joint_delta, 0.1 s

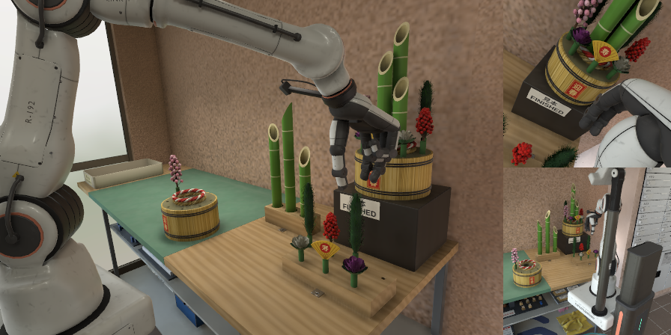R joints 42 11 98 10 44 -47, 570 -360 267, 0 1 -100, 94 -34 0, 66, tips 21 23 177, 34 110 178, 9 110 178, -14 57 93, -30 55 85. Torso joints 496. Base. Camera -79 -586 461, 76 61 -23, 61 -79 -7

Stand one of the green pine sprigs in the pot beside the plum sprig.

R500502503504494499501t500500500i500500500m500500500r500500500l500501499 B500500500
